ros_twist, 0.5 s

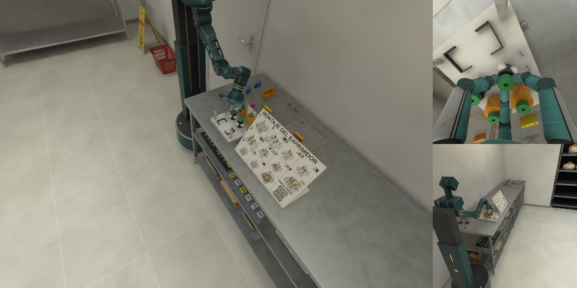R 639 -105 97, 1 0 -100, -46 89 0, 25, tips 0 -19 152, 20 12 151, -16 9 151. Base. Camera 1376 -753 1005, -50 36 -79, 54 84 3

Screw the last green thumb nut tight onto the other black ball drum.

twist: {linear: {x: -0.001, y: -0.001, z: 0.001}, angular: {x: 0.00, y: 0.00, z: -0.80}}
gripper: {position: 0.009}
thumb: {thumb_x: 0.000, thumb_y: 0.014, thumb_z: -0.009}
index: {index_x: -0.022, index_y: -0.013, index_z: -0.016}
middle: {middle_x: 0.020, middle_y: -0.011, middle_z: -0.013}
cmd_vel: {linear: {x: 0.000, y: 0.000}, angular: {z: 0.000}}
